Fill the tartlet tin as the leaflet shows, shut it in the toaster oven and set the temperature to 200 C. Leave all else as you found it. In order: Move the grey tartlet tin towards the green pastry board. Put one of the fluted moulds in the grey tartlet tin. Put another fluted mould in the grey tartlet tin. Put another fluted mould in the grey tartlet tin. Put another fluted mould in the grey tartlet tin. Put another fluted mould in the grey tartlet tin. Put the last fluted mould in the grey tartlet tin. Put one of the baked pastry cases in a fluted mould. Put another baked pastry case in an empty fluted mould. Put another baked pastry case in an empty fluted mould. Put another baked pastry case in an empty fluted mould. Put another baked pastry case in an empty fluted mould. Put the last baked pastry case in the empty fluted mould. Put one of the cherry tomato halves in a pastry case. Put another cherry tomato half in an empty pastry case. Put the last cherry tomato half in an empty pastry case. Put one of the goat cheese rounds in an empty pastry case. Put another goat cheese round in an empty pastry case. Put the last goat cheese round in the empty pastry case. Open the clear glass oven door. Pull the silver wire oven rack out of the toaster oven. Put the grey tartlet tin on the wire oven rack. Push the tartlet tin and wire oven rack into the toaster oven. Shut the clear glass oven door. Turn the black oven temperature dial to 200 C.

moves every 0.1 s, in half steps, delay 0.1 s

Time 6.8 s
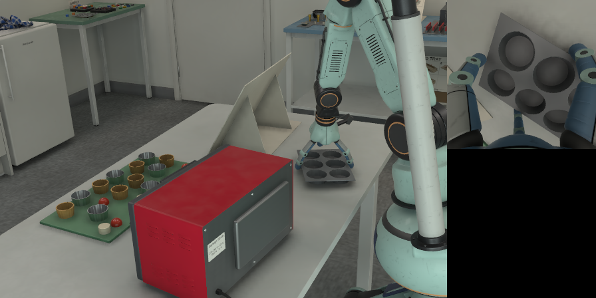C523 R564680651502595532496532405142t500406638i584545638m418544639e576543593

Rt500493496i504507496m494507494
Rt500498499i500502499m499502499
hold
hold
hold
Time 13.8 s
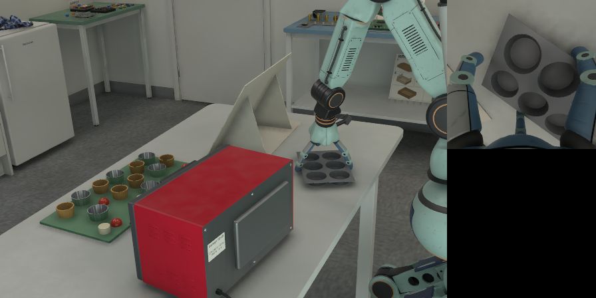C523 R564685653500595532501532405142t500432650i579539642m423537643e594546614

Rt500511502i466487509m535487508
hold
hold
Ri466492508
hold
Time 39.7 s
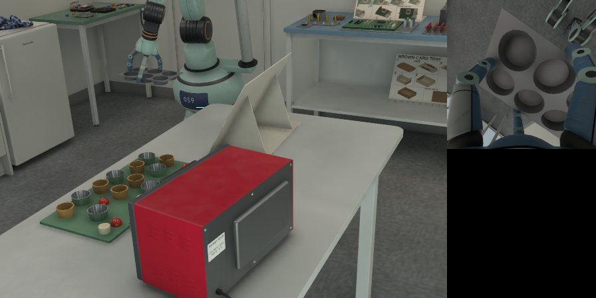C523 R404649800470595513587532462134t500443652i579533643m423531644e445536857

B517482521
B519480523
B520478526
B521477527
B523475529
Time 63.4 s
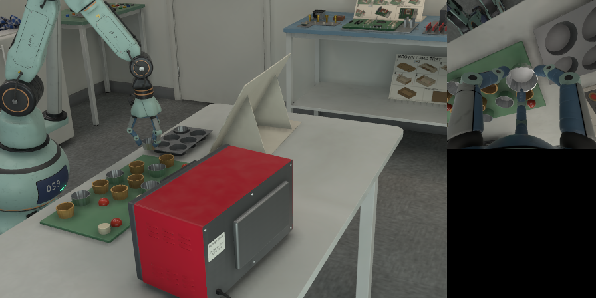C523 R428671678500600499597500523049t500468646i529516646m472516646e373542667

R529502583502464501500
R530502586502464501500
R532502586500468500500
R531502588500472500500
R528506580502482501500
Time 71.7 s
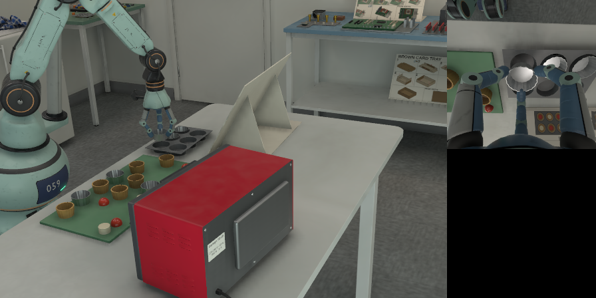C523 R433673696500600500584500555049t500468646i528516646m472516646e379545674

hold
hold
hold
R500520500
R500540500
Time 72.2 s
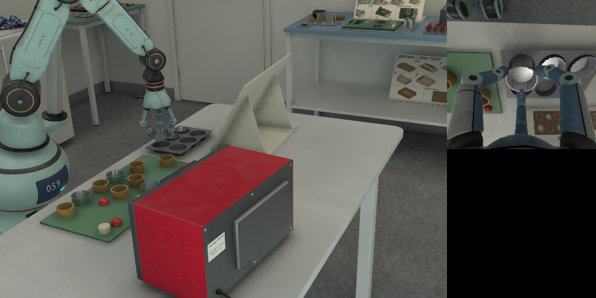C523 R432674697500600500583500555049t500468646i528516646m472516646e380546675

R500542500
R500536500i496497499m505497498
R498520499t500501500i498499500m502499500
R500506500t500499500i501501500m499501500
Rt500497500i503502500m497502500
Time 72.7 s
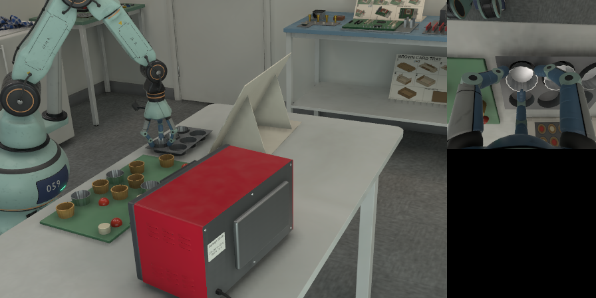C523 R432682697500600500583500555051t500467647i529517646m471516647e385549676

Rt500495500i504502500m496502500
hold
Rt500496500
Ri501501500m498501500
hold
Rm499501500
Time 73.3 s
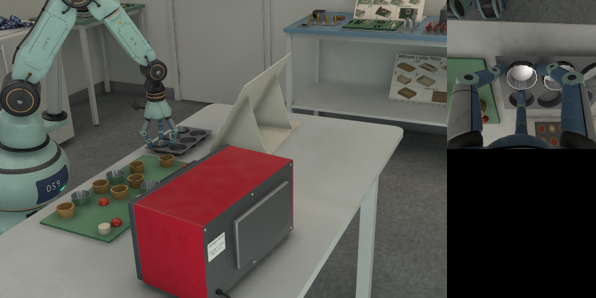C523 R433682697500600500583500555061t500461647i533519646m466519646e385549676

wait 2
R500470494t500497500i504502500m497502500
R499444480
R499454444t500497500
R502480410
R504494396
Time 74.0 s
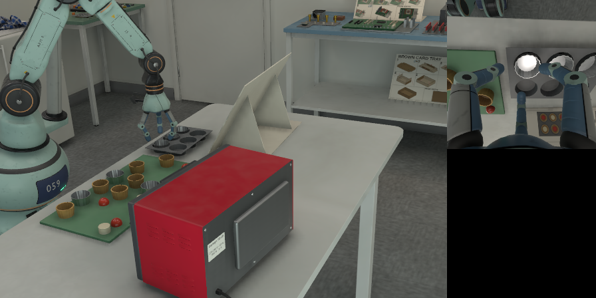C523 R432673688500600500583500555068t500458647i537521646m464521646e378545670

R501498390
R499500390
R500502388
R500502388
R500500388
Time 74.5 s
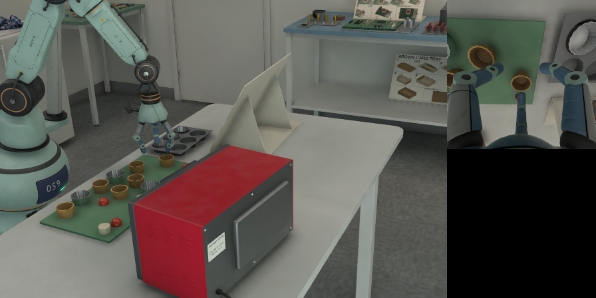C523 R433673658500600501583499555068t500458647i537521646m464521646e376545660

R501500390
R502502389
R502504389
R501506390
R500510405
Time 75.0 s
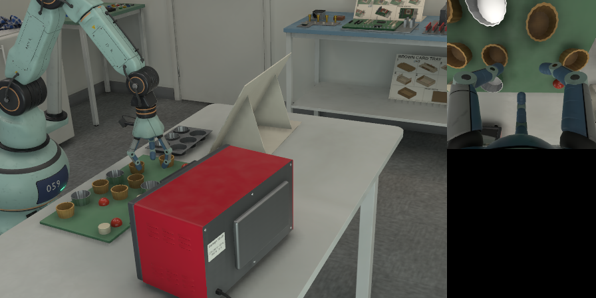C523 R433673628500600501583499555069t500458647i537521646m464521646e379548650

R500512425
R502508453
R500504478
hold
R499500497
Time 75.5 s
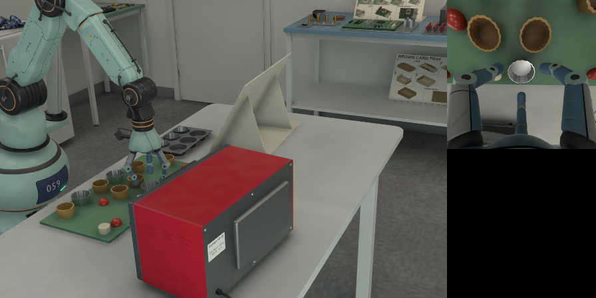C523 R433675614500600501583500555069t500458647i537521646m464521646e381551645

R501500498
hold
hold
hold
R500516500
R502530501
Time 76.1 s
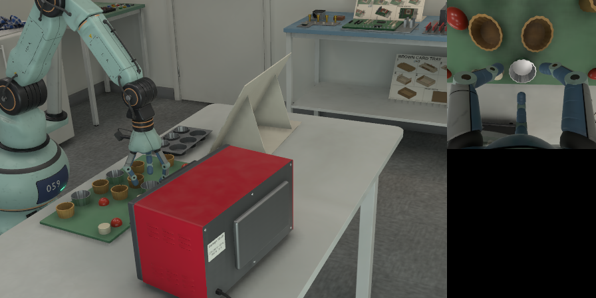C523 R433676614500600500583500555069t500458647i537521646m464521646e381552645

R502530501
R501522503
R499514502
hold
hold
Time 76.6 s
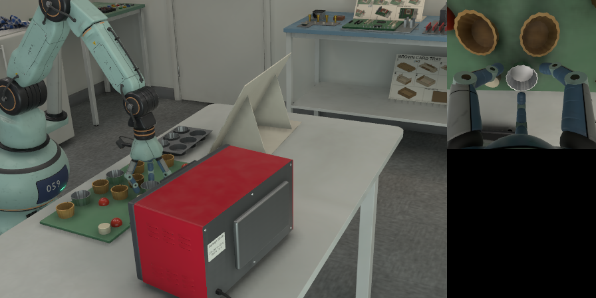C523 R434682614500600500583500555069t500458647i537521646m464521646e384554643

Rt500506500i495497500m505497500
Rt500512500i490494500m510494500
Rt500512500i490494500m510494500
Rt500512500i490494500m510494500
Rt500501500i499500500m501500500
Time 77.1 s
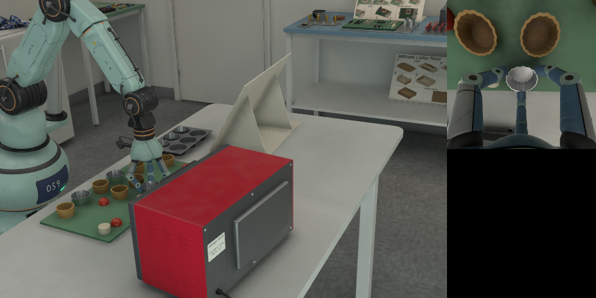C523 R434682614500600500583500555050t500468648i529517647m471516647e384554643

Rt500504498i496498498m504498498
Rt500507497i491495497m509495497
Rm509495497
Rt500506498
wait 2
R501470503
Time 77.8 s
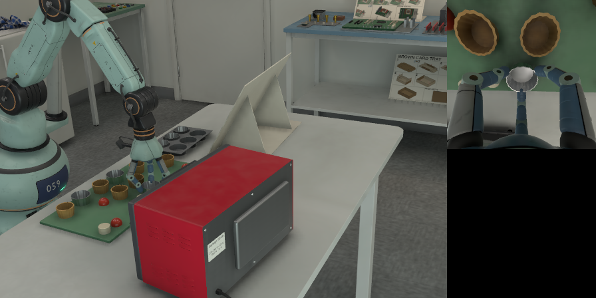C523 R434682614500600500583500555049t500469646i529517646m472516646e384554643

R503444510
R510448539
R521468571
R528486591
R529496598
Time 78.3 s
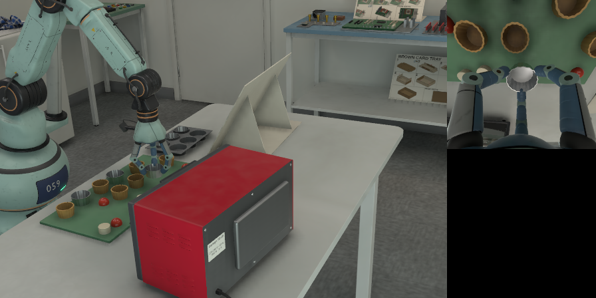C523 R438671630500600500583500555049t500469646i529517646m472516646e380548651

R525500597
R526502601
R527502599
R528500600
R529500598
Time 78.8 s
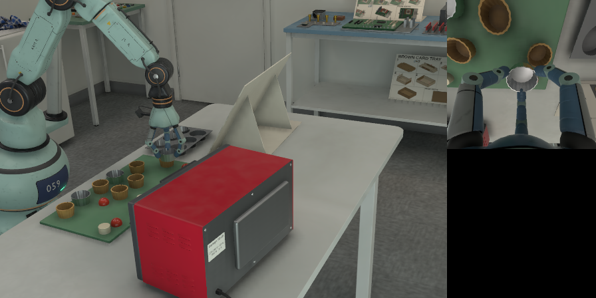C523 R446671658500600499584501555049t500469646i529517646m472516646e383548660

R527500597
R528500600
R528500600
R527500597
R527500599
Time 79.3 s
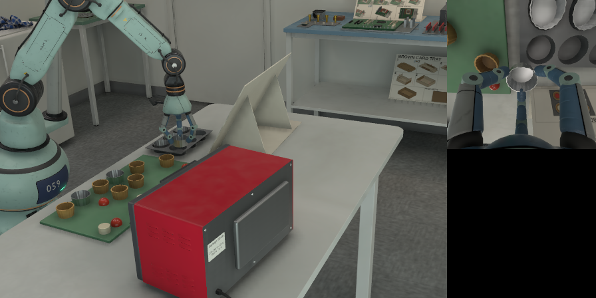C523 R453671682500600499583501555049t500469646i529517646m472516646e388552670

R527500599
R528502600
R527504597
R526504595
R522506584
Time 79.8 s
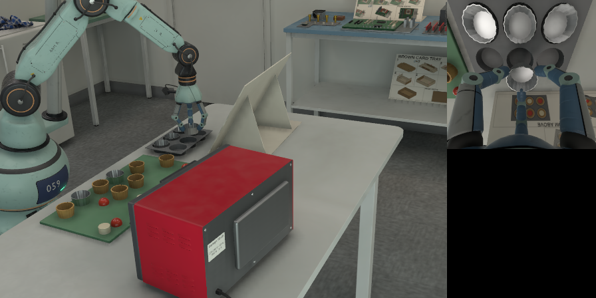C523 R461672712500600499583501555049t500469646i529517646m472516646e395558683

R519506566
R511504541
R505502519
R503500508
hold
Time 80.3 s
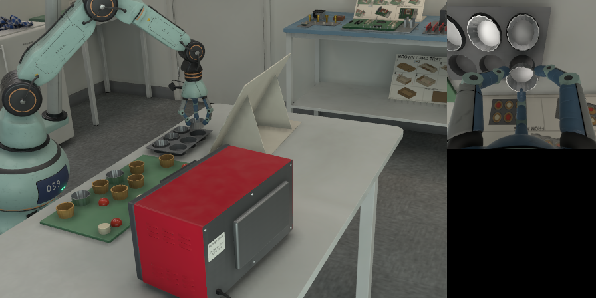C523 R463673720500600500583500555049t500469646i529517646m472516646e398562688

hold
hold
R500520500
R500540500
R500544500
R500534500t500504499i494496498m506496498
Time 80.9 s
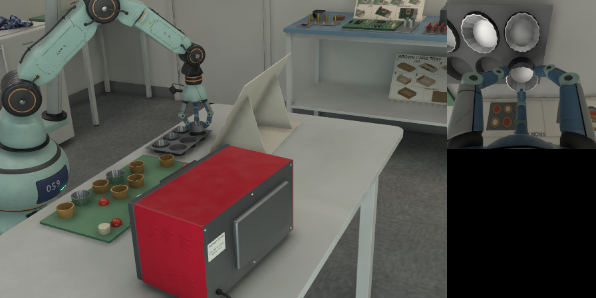C523 R463678720500600500583500555049t500469646i529517646m472516646e401565689

R500520500t500501500i498499500m502499500
Rt500499500i501501500m499501500
Rt500497500i503502500m497502500
R500502500t500495500i504503500m496503500
Rt500494500i505503500m495503500
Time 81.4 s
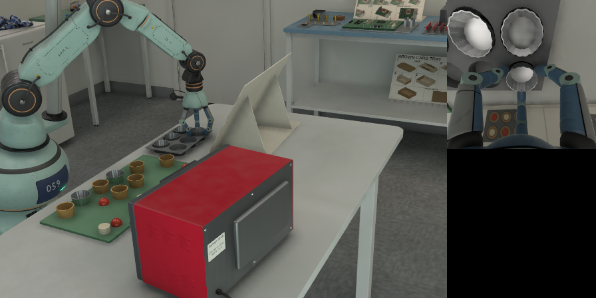C523 R463682720500600500583500555054t500466647i531518646m470518646e401566689

Rt500495500i505503500m495503500
Rt500496500m495503500
Rt500499500i503502500m498501500
Ri503501500m500499500
Ri501500500m500499500
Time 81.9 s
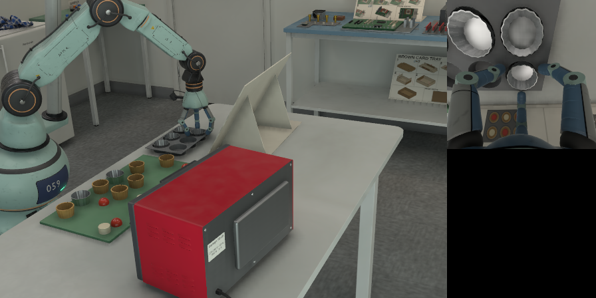C523 R463682720500600500583500555065t500461647i536521646m465520646e402566689

Rt500504499i495497499m505497499
Rt500507498i490494498m509495498
R500496500
R497470497t500502500i497498500m503499500
R490448487500502500500t500495501i505503501m495503501
R469456459500508500500t500491502i509505502m491505502
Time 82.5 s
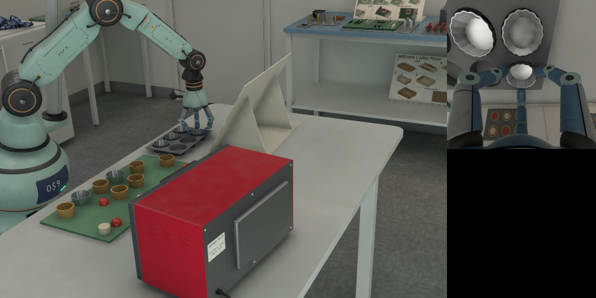C523 R463678719500600500584500555049t500467645i528516645m472516645e399563688

R450478432500512500500t500492501i508505501m492505501
R441490418500514500500
R440496415499514502500
R438500414499514502500
R439500417499514502500
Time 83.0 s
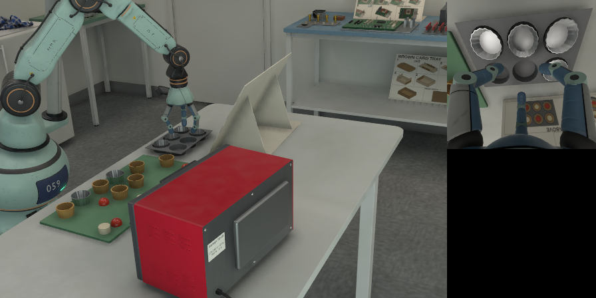C523 R447673697500600500590500544069t500458647i536521646m464521647e387551676

R438500414499516502500
R438500414499516502500
R439500417497514501500
R438500414497514501500
R438500414500514500500
